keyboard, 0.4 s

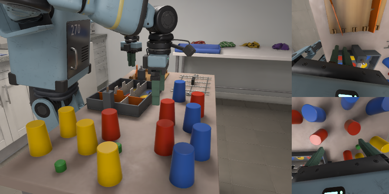R 37 228 597, 0 100 0, -19 0 -98, 110. L -80 272 1166, 0 100 0, 83 0 -56, 13. Base. Camera 386, 0 37 93, 100 1 0

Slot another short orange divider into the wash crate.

L> d8 f3 w64 q16
